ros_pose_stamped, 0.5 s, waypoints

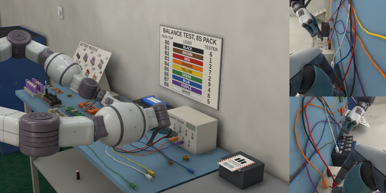R 924 -502 80, 79 4 -62, 1 100 7, 0, tips 21 44 153, 25 71 155, 9 56 78. L 927 -181 38, 78 -7 -62, 1 100 -9, 0, tips 22 -45 153, 24 -72 155, 9 -56 78. Base. Camera -26 -1702 763, 53 78 -32, 83 -56 0
right_pose: {position: {x: 0.9242, y: -0.5020, z: 0.0802}, orientation: {x: 0.020, y: 0.898, z: 0.029, w: 0.438}}
right_gripper: {position: 0.0000}
right_thumb: {thumb_x: 0.0212, thumb_y: 0.0442, thumb_z: 0.1529}
right_index: {index_x: 0.0246, index_y: 0.0713, index_z: 0.1548}
right_middle: {middle_x: 0.0090, middle_y: 0.0556, middle_z: 0.0785}
left_pose: {position: {x: 0.9266, y: -0.1809, z: 0.0381}, orientation: {x: -0.015, y: 0.900, z: -0.044, w: 0.434}}
left_gripper: {position: 0.0000}
left_thumb: {thumb_x: 0.0216, thumb_y: -0.0447, thumb_z: 0.1533}
left_index: {index_x: 0.0241, index_y: -0.0719, index_z: 0.1551}
left_middle: {middle_x: 0.0087, middle_y: -0.0562, middle_z: 0.0784}
base: {forward: 0.0000, left: 0.0000, turn_left: 0.000}

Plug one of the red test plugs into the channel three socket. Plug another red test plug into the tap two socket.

right_pose: {position: {x: 0.9364, y: -0.5013, z: 0.0824}, orientation: {x: 0.019, y: 0.896, z: 0.028, w: 0.443}}
right_thumb: {thumb_x: 0.0239, thumb_y: 0.0538, thumb_z: 0.1500}
right_index: {index_x: 0.0259, index_y: 0.0624, index_z: 0.1519}
right_middle: {middle_x: 0.0090, middle_y: 0.0557, middle_z: 0.0790}
left_pose: {position: {x: 0.9380, y: -0.1806, z: 0.0399}, orientation: {x: -0.015, y: 0.900, z: -0.044, w: 0.434}}
left_thumb: {thumb_x: 0.0242, thumb_y: -0.0547, thumb_z: 0.1506}
left_index: {index_x: 0.0253, index_y: -0.0625, index_z: 0.1521}
left_middle: {middle_x: 0.0087, middle_y: -0.0564, middle_z: 0.0785}
